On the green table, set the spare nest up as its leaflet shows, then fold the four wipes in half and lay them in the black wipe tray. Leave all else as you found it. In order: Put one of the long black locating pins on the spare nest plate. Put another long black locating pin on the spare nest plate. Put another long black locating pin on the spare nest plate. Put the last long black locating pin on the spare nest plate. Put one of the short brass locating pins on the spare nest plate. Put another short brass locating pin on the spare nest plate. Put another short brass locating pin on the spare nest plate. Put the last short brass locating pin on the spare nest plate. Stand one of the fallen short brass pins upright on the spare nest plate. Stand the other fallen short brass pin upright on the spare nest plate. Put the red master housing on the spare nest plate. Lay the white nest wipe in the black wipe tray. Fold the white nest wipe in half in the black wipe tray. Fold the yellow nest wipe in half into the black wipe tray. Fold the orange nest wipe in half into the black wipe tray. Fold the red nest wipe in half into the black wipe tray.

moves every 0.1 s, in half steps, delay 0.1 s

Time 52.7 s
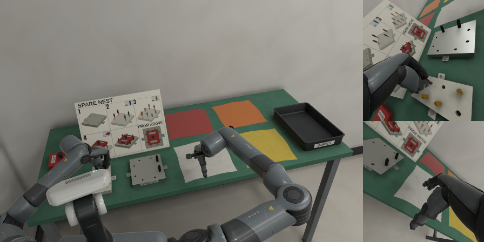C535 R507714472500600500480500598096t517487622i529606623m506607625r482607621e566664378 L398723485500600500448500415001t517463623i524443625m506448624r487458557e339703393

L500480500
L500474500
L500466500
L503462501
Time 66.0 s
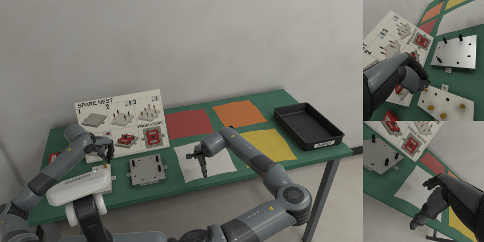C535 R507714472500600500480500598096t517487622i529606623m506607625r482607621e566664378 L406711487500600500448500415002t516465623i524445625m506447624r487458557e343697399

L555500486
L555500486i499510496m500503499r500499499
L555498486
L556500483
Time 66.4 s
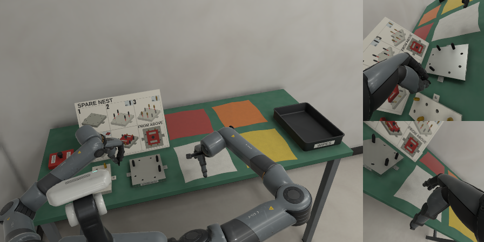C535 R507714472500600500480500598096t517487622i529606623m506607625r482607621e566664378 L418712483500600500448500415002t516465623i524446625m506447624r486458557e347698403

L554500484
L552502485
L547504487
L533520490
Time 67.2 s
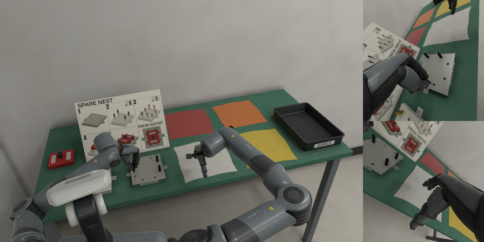C535 R507714472500600500480500598096t517487622i529606623m506607625r482607621e566664378 L434719479500600500448500415002t516465623i524446625m506447624r486457556e354702406

L500514500
L500506500
L500502500
hold
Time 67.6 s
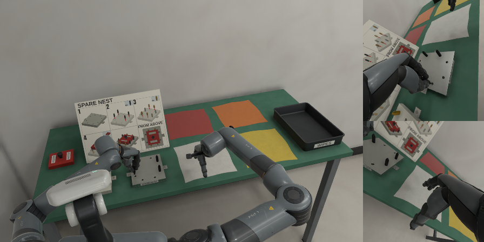C535 R507714472500600500480500598096t517487622i529606623m506607625r482607621e566664378 L434721479500600500448500415002t516465623i524446625m506447624r486457556e354704405

hold
L500502500
L502506499
L502508499
L502508499
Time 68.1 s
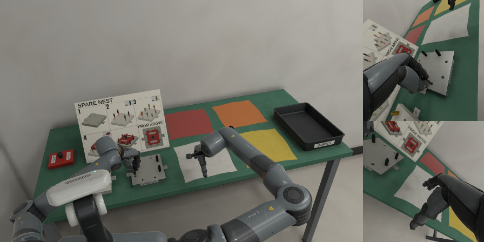C535 R507714472500600500480500598096t517487622i529606623m506607625r482607621e566664378 L434722479500600500448500415002t516465623i524446625m506447624r486457556e354704405

L500506500
L500506500
L500506500
L500506500t503488497
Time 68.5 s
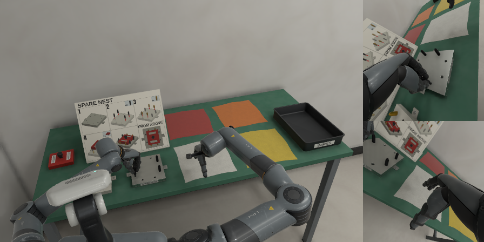C535 R507714472500600500480500598096t517487622i529606623m506607625r482607621e566664378 L434724479500600500448500415002t516465623i524446625m506447624r486457556e354705405

L500508500
L500508500
L499508498
L499506498
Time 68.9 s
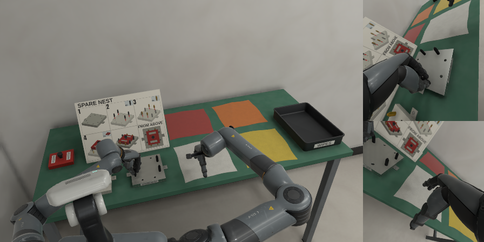C535 R507714472500600500480500598096t517487622i529606623m506607625r482607621e566664378 L434726479500600500448500415003t517465623i524446625m506447624r486457556e354706404

L500506500
L500506500
L500508500
L500506500
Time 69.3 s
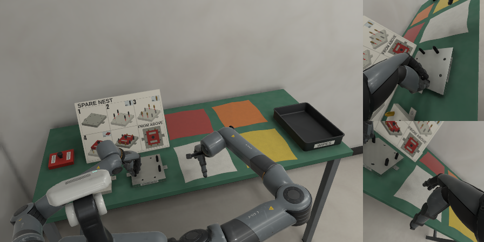C535 R507714472500600500480500598096t517487622i529606623m506607625r482607621e566664378 L434727479500600500448500415003t517465623i524446625m506447624r486457556e354706404

L500504500
Lt503486495i499511495
Lt503484495i499512495m500504498
Lt503482493i499513494m500505497
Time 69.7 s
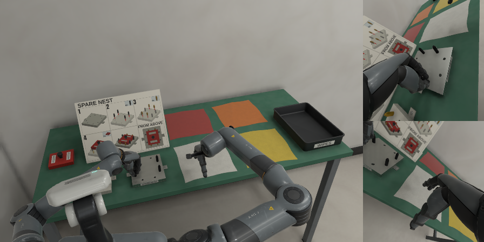C535 R507714472500600500480500598096t517487622i529606623m506607625r482607621e566664378 L434728479500600500448500415002t517465623i524446625m506447624r486457556e354707404

Lt502487495i499510496m500504498
Lt501496499i500503499m500501500
Lt500501500i500499500m500499500
Lt500501500i500498500m500498500
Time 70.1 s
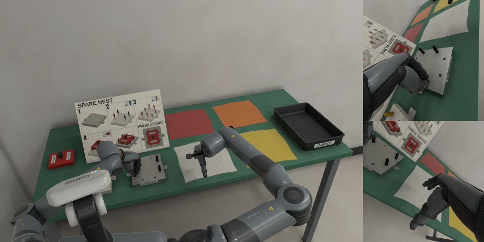C535 R507714472500600500480500598096t517487622i529606623m506607625r482607621e566664378 L434728479500600500448500415003t516466623i524446625m506448624r486457556e354707404

Lt500501500i500498500m500497500
Lt500502500i500498500m500497500
Lt500505500i501493500m500492501r500501502
Lt501509500i501489500m500488501r500501505
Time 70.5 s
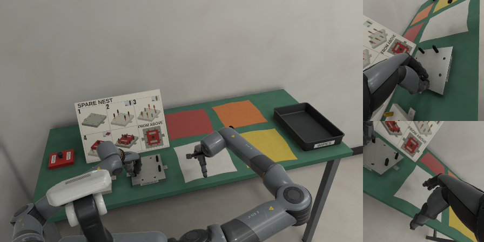C535 R507714472500600500480500598096t517487622i529606623m506607625r482607621e566664378 L434728479500600500448500415011t516469623i524442625m506443624r486457557e354707404

Lt500507500r500503506
Lt500502500r500502507
Lr500501505
Lr500500504
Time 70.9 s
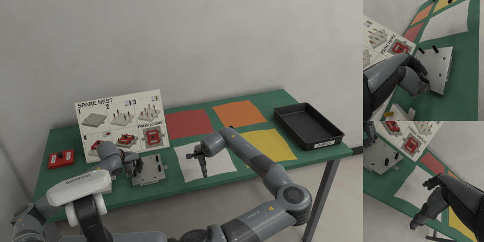C535 R507714472500600500480500598096t517487622i529606623m506607625r482607621e566664378 L434728479500600500448500415026t517475623i525433625m506433625r487460564e354707404

hold
hold
L500496500
L500492500
L500484500
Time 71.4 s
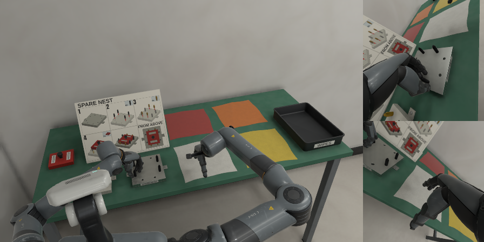C535 R507714472500600500480500598096t517487622i529606623m506607625r482607621e566664378 L434728479500600500448500415025t517474623i525433625m506433625r487460566e354707404

L500478500
L500472500
L499466498
L497458499
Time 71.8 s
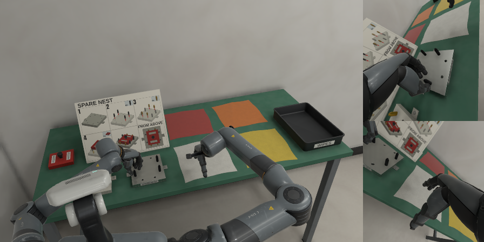C535 R507714472500600500480500598096t517487622i529606623m506607625r482607621e566664378 L434722479500600500448500415025t517474623i525432625m506433625r487460566e354704405

L494458502500498500500e498474510
L482468508500490500500
L465480515500484500500
L454492519500480500500
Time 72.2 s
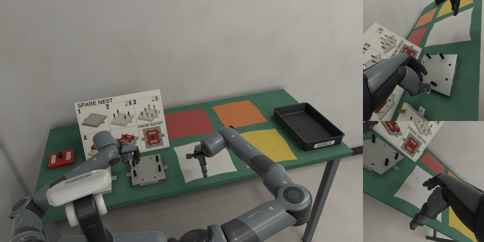C535 R507714472500600500480500598096t517487622i529606623m506607625r482607621e566664378 L432715480500600500450500413025t517474623i525432625m506433625r487460566e353700407

L448500522500478500500
L446502521500478500500
L448500520500478500500
L448498522500478500500
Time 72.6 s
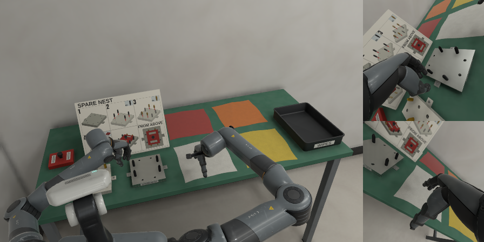C535 R507714472500600500480500598096t517487622i529606623m506607625r482607621e566664378 L421714484500600500465500406025t517474623i525432625m506433625r487460566e350700405

L447500523500476500500
L446500521500476500500
L448500520501478502500
L448500520501478502500
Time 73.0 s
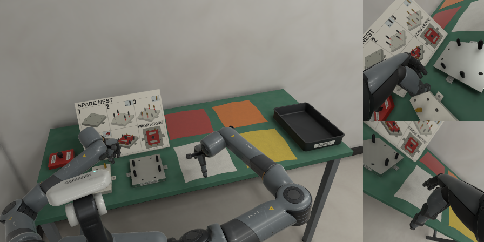C535 R507714472500600500480500598096t517487622i529606623m506607625r482607621e566664378 L410714489501600500482500402025t517474623i525432625m506433625r487460566e347699403

L448502522500478500500
L454508519500480500500
L465518515500484500500
L479530507500490500500
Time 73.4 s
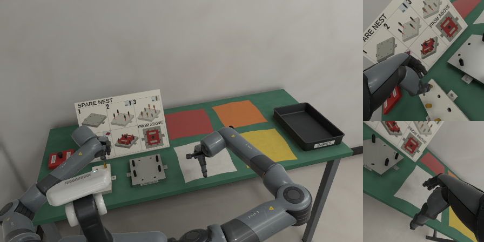C535 R507714472500600500480500598096t517487622i529606623m506607625r482607621e566664378 L398715494500600500499500400025t517474623i525432625m506433625r487460566e346699401

L492540501
L498542501
L500538500
L502532499
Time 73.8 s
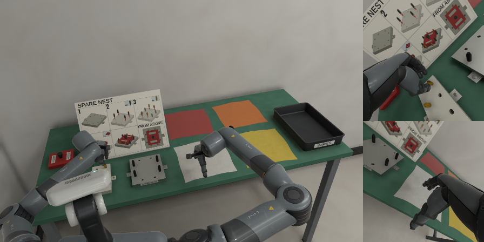C535 R507714472500600500480500598096t517487622i529606623m506607625r482607621e566664378 L396723495500600500502500400025t517474623i525432625m506433625r487460566e345702400

L502524499
L500516500
L500510500e497496499
hold
